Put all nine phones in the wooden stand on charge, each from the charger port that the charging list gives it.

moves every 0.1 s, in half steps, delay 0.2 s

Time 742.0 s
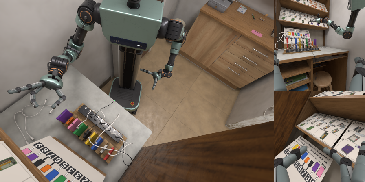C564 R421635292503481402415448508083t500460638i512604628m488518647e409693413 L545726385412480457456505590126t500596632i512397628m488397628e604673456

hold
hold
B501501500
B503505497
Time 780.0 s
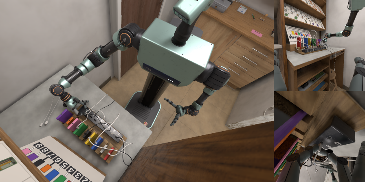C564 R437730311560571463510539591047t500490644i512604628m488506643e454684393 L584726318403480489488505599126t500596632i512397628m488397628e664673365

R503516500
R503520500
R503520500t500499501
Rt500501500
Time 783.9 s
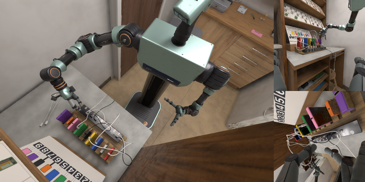C564 R438690306543575450468564570061t500484645i512604628m488521647e441666407 L584726318403480489488505599126t500596632i512397628m488397628e664673365

R526430429453496537500
R525432430450498534500
R525432433450502531500
R524434441454504526500
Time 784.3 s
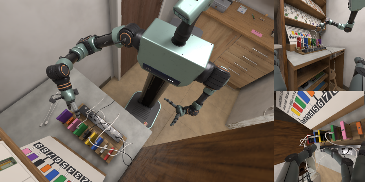C564 R443674291527566430445570545061t500484645i512604628m488521647e441668402 L584726318403480489488505599126t500596632i512397628m488397628e664673365

R520446452461504519500
R514460467472504513500
R507480486485504507500
R502494499494502502500
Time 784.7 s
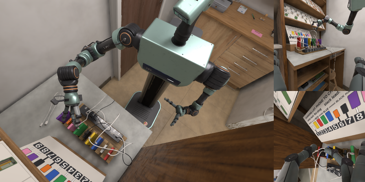C564 R447660277514544411431569523061t500484645i512604628m488521647e447677396 L584726318403480489488505599126t500596632i512397628m488397628e664673365

hold
hold
hold
hold
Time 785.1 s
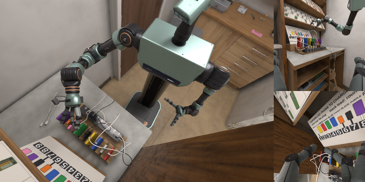C564 R448657275511538408429568519061t500484645i512604628m488521647e448679395 L584726318403480489488505599126t500596632i512397628m488397628e664673365

R503500500
hold
hold
hold
B499496500
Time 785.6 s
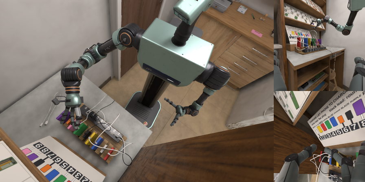C564 R448658275512538408429568519061t500484645i512604628m488521647e449679395 L584726318403480489488505599126t500596632i512397628m488397628e664673365

B497484501
B494469502
B491456502
B490448502
B490449502
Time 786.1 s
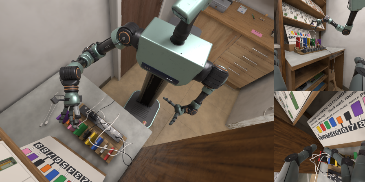C564 R447658276511538408429568519061t500484645i512604628m488521647e444679398 L582726320403479489488504599126t500596632i512397628m488397628e659673370

B492457502
B494470502
B498488501
hold
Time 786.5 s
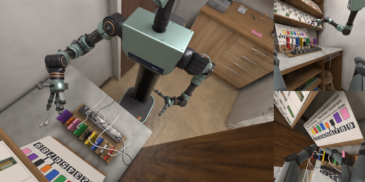C564 R427658292512537408430569518061t500484645i512604628m488521647e427679412 L564725336403480489487505599126t500596632i512397628m488397628e642673384

hold
hold
hold
hold
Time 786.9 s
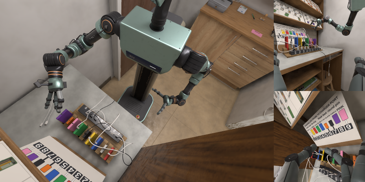C564 R426657293513538408429568518061t500484645i512604628m488521647e425680413 L562726337403480488487504599126t500596632i512397628m488397628e640673386

hold
hold
hold
hold
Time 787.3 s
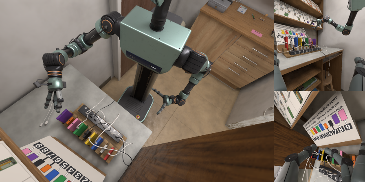C564 R424658294513538408429568518061t500484645i512604628m488521647e424679413 L560726338403480488487505599126t500596632i512397628m488397628e640673386

R489516506500500503500
R476538512499502508500
R463560512493506514500
R455576509487508519500
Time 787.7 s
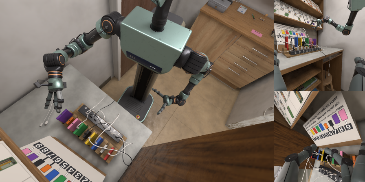C564 R424659294512538408429567518061t500484645i512604628m488521647e424679415 L561726338403480488487505599126t500596632i512397628m488397628e640673386

R455586496477512522500
R460590486471518524500
R463592502485518528500
R464588525501512533500
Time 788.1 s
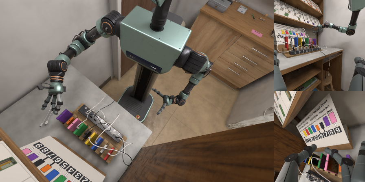C564 R415675295502530404421559516061t500484645i512604628m488521647e429682424 L561726338403480488487505599126t500596632i512397628m488397628e640673386

R459582545514506533500
R455576558521502532500
R454566564523498531500
R454564570527496532500
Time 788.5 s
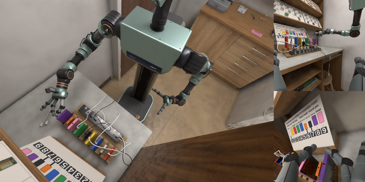C564 R406694299488526404411540522061t500484645i512604628m488521647e438687430 L561726338403480488487505599126t500596632i512397628m488397628e640673386

R455556571530492533500
R452552574531488534500
R450546575532486536500
R449540576536484537500
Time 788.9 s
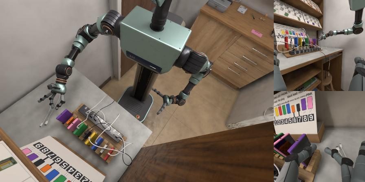C564 R396708314483541410404513524061t500484645i512604628m488521647e430675441 L561726338403480488487505599126t500596632i512397628m488397628e640673386

R451534572538480536500
R454530567537478535500
R467526548529482525500
R480522529518486516500
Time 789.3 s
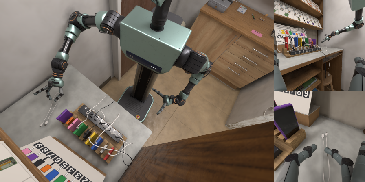C564 R384718331480558421402481511061t500484645i512604628m488521647e420656447 L561726338403480488487505599126t500596632i512397628m488397628e640673386

R493510511508494506500
R500502503503498503500
hold
hold
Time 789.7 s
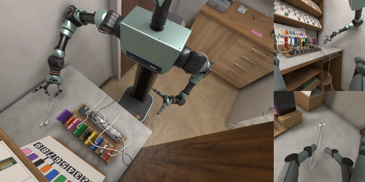C564 R379723338480567428405468497061t500484645i512604628m488521647e418650447 L561726338403480488487505599126t500596632i512397628m488397628e640673386

R502512509502506499500
R503528516502512499500
R501534517500512500500
R496530514500508500500
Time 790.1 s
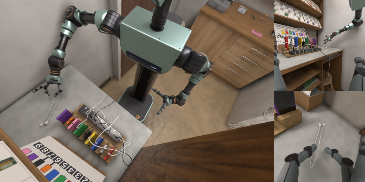C564 R379723339480567428405468497061t500484645i512604628m488521647e418651447 L561726338403480488487505599126t500596632i512397628m488397628e640673386

R483520511
R472508507
R468506506
R468508506
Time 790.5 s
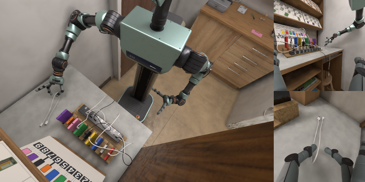C564 R379731342475567430405468504061t500484645i512604628m488521647e422658449 L561726338403480488487505599126t500596632i512397628m488397628e640673386

R470512507
R474514506
R478518505
R481520505
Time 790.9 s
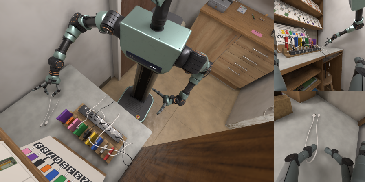C564 R371733344475567430405468503061t500484645i512604628m488521647e423661447 L561726338403480488487505599126t500596632i512397628m488397628e640673386

R481522505
R485520504
R490520503
R493518501
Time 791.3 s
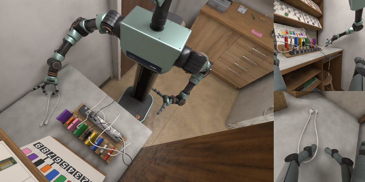C564 R367737345475567430405468503061t500484645i512604628m488521647e425667444 L561726338403480488487505599126t500596632i512397628m488397628e640673386

R497512500
hold
R501498502
R501498502
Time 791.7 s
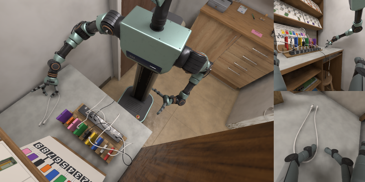C564 R364741345475567430405468503061t500484645i512604628m488521647e427671441 L561726338403480488487505599126t500596632i512397628m488397628e640673386

R502496499
R501482489498498501500
R503468472497494503500
R508474441494488502500
R512486412491484502500
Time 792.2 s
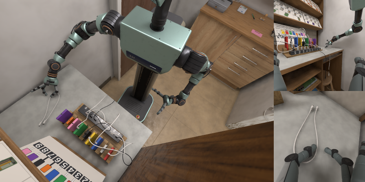C564 R364740344475567430405468503061t500484645i512604628m488521647e427671441 L561726338403480488487505599126t500596632i512397628m488397628e640673386

R517486398490480503500
R518480394491480505500
R516480401491480505500
R517488411493482504500
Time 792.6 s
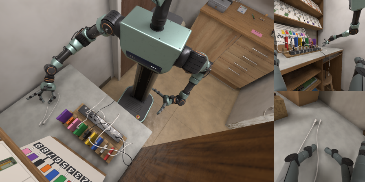C564 R366736328482562424406466494061t500484645i512604628m488521647e428679429 L561726338403480488487505599126t500596632i512397628m488397628e640673386

R513506434497488503500
R509520461498494501500
R506516485
hold
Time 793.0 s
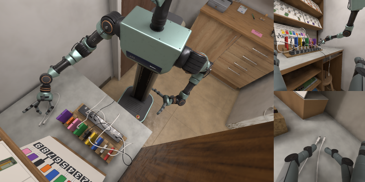C564 R370734308491558419408463484061t500484645i512604628m488521647e430685411 L561726338403480488487505599126t500596632i512397628m488397628e640673386

R500498503
hold
Rt500503500m500498500
hold
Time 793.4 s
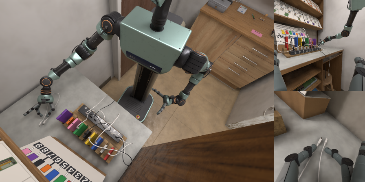C564 R370737306492557419409463483061t500484645i512604628m488521647e431686408 L561726338403480488487505599126t500596632i512397628m488397628e640673386

Rm500499500
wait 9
R501496502
hold
hold
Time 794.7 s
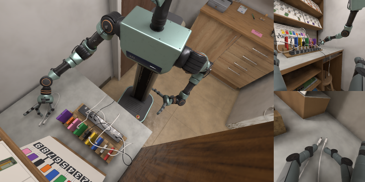C564 R370737306491558419409463483057t500487645i512604628m488520647e431686408 L561726338403480488487505599126t500596632i512397628m488397628e640673386

hold
Rm500493500
hold
hold
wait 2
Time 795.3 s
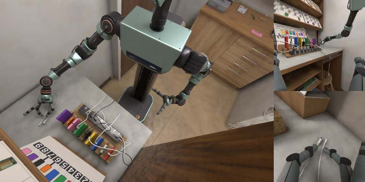C564 R370737306492558419409463483055t500487645i512604628m488515647e431686408 L561726338403480488487505599126t500596632i512397628m488397628e640673386

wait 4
R500502484503500497500
R499506467506498495500
R501508460508498494500
R500510466509498495500
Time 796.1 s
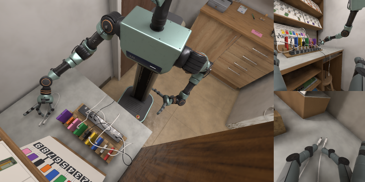C564 R370737305492558419408464483054t500487645i512604628m488513647e431686406 L561726338403480488487505599126t500596632i512397628m488397628e640673386

R501514479
R501516492
R500516497
R497510497
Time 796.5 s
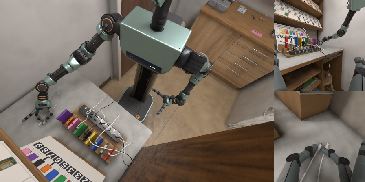C564 R370740298495562422407468480054t500487645i512604628m488513647e430684395 L561726338403480488487505599126t500596632i512397628m488397628e640673386

R499504498
hold
hold
R501498502
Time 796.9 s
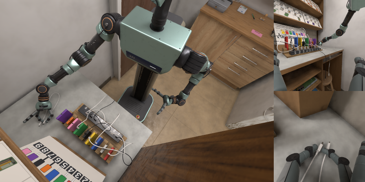C564 R369743297495562422407468480053t500487645i512604628m488513647e430683392 L561726338403480488487505599126t500596632i512397628m488397628e640673386

Rm500490496
hold
Rm500492497
Rt500501500m500492497
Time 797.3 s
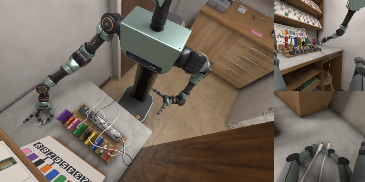C564 R369743297495563422407468480053t500487645i512604628m488512647e430683392 L561726338403480488487505599126t500596632i512397628m488397628e640673386

Rt500503499m500489496
Rt500506498m500487495
Rt500509496m500486494
Rt500512494m500486492
